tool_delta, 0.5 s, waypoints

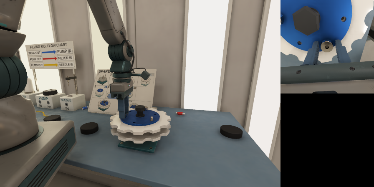R -65 188 491, 0 100 0, -21 0 -98, 35. Base. Camera 1172, -1 23 97, 100 2 0

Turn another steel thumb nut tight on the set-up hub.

R501500500499500601465 B500500500
